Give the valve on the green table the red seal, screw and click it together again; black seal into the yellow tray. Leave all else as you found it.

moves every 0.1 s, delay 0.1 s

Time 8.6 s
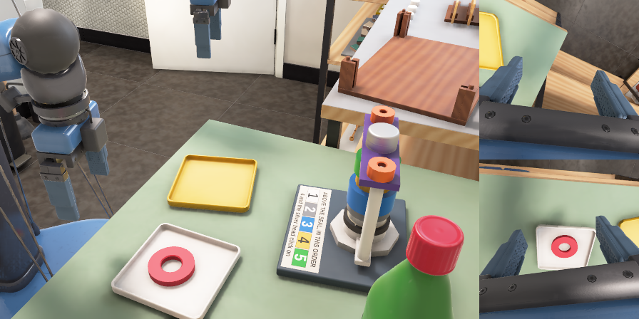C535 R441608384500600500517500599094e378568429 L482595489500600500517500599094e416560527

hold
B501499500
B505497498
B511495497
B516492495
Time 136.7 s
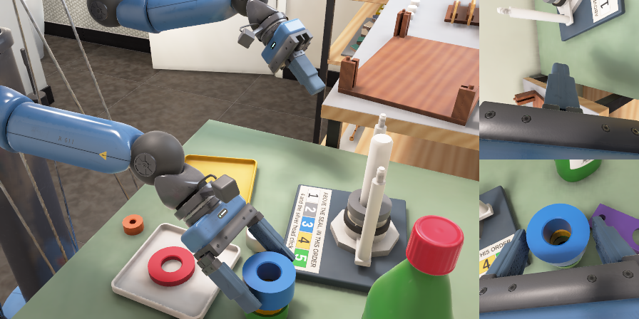C535 R509626356567560457446500416085e394577405 L535599447554556437463583542000e427577508

R500478500
R501459503500499500492
R502465519500496500500
R505479535500493500500
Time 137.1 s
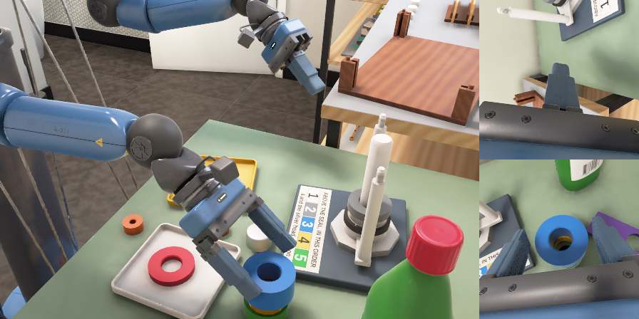C535 R509615357568560458447500415085e392576406 L535599447554556437463583542000e427577508

R515490542499492500500
R526497542500491500500
R532502540500491500500
R534504537500491500500
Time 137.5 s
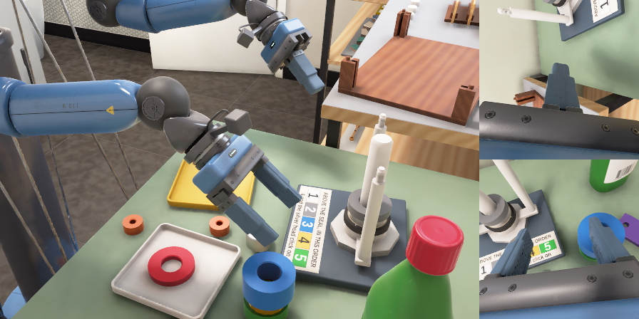C535 R517611376572560466458500409077e396577405 L535599447554556437463583542000e427577508

R536506535500491500500
R537508532501491500500
R535510525501492500500
R531511516500493500500
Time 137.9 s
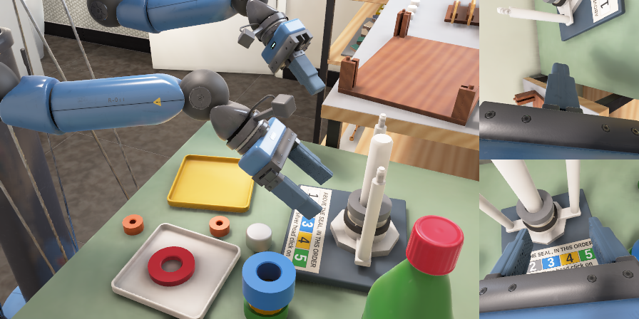C535 R533615391576560476470500405077e410576405 L535599447554556437463583542000e427577508

R518507508
R505502502
hold
hold
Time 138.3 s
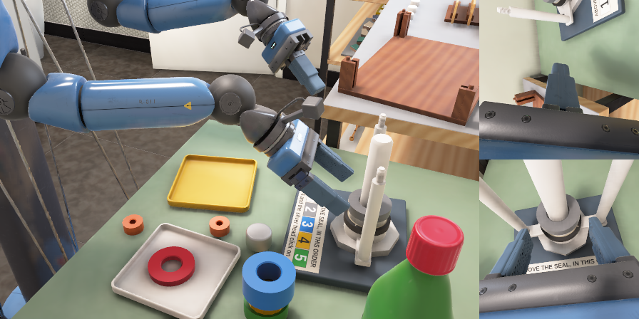C535 R540617394577560479474499403077e415575405 L535600447554556437463583542000e427577508

hold
R514505496
R528510493
R528507493501499500500
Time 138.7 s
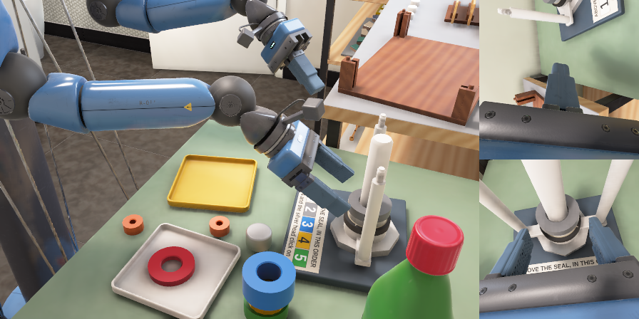C535 R544619393577560479474499403077e421573405 L534599447554556437463583542000e427577508

R521503494
R511500497500500500500
R502499499
hold
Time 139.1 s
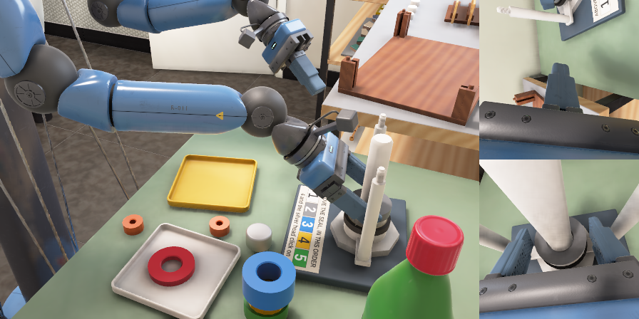C535 R552620391577560480475500403077e427571404 L535600447554556437463583542000e427577508

R499499500500500500485
hold
hold
R500500500
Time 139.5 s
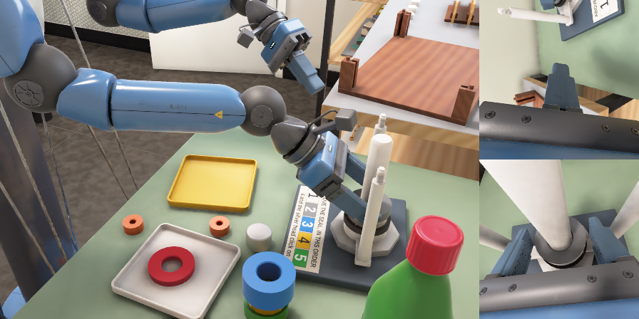C535 R551620391577560480475500403068e427571404 L535599447554556437463583542000e427577508

hold
hold
R499500500500500500494
hold
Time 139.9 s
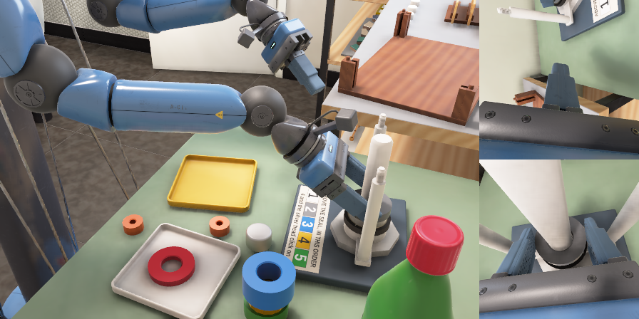C535 R551620391577560480475500403066e427571404 L535599447554556437463583542000e427577508

R500500500
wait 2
R500482500
R500464500
R500454500
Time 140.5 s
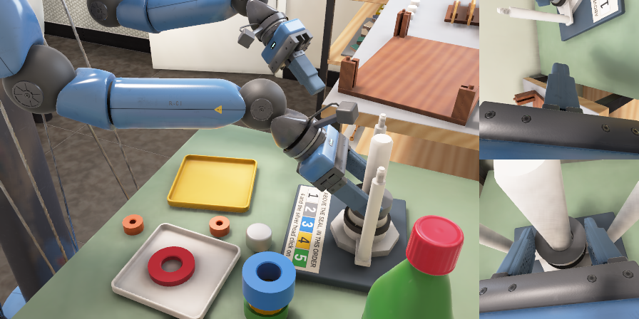C535 R551615391577560480475500403066e426572404 L535600447554556437463583542000e427577508

R500453500
R500452500
R500454500
R501460500
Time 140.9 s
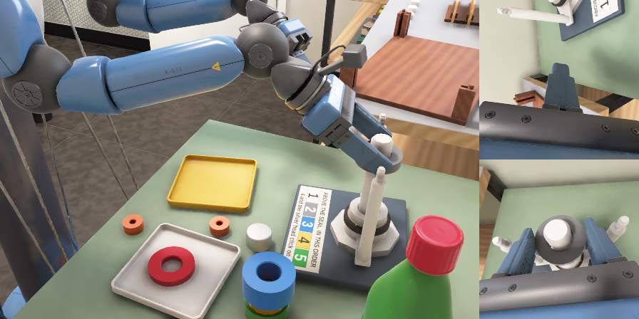C535 R551592391577560480475500403066e427571404 L535599447554556437463583542000e427577508

R499466499
R487473492500502500500
R474481484500505500500
R464493478500506500500
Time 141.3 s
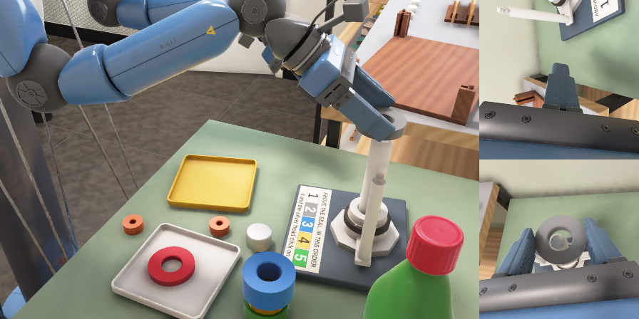C535 R546580387576561477472500404066e426572403 L535600447554556437463583542000e427577508

R459503474500506500500
R459510473500506500500
R459515474500507500500
R461519476499507500500
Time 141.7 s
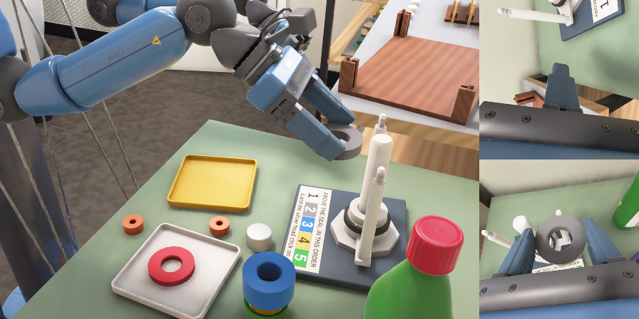C535 R530582377574561472464500407066e414575403 L535599447554556437463583542000e427577508

R462522477499506500500
R464526478500506500500
R466530479500507500500
R470534481500507500500
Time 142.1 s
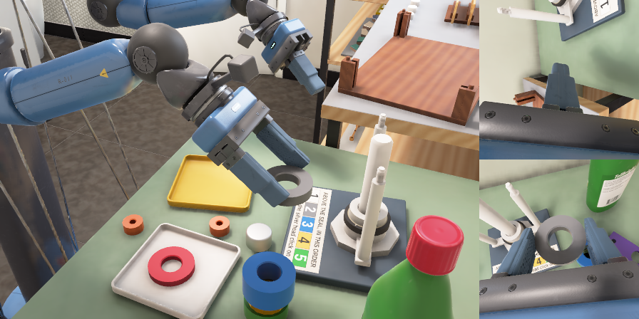C535 R511595365571561463454500411066e394577405 L535599447554556437463583542000e427577508

R475538484500506500500
R483539489499505500500
R490536494499505500500
R496521497500503500500
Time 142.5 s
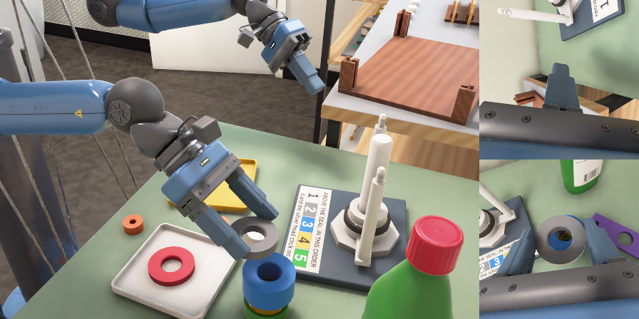C535 R503610360568560458447500415066e387576407 L535599447554556437463583542000e427577508

R499506500
hold
hold
R510501493
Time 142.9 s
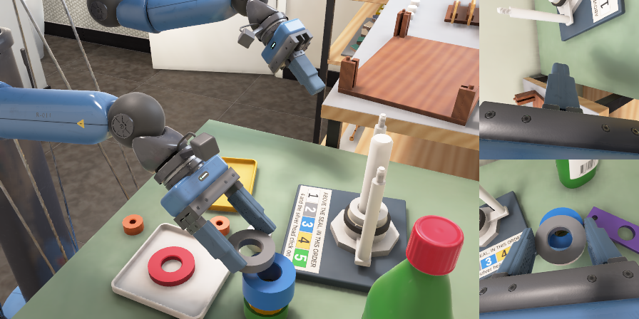C535 R503613360567560457446500416066e387576408 L535599447554556437463583542000e427577508

R520504486
R517508489
R507511495500501500514
R502507499
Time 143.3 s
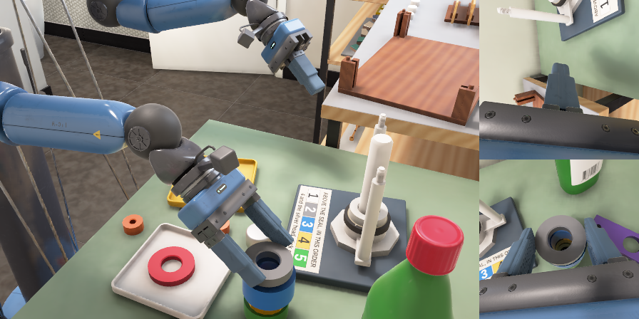C535 R509617356567561457446500416066e393577406 L535600447554556437463583542000e427577508

hold
hold
hold
hold
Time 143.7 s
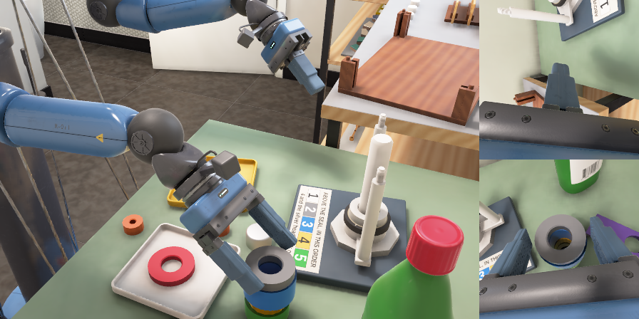C535 R509617356567560456445500416080e394577405 L535599447554556437463583542000e427577508

hold
hold
hold
hold
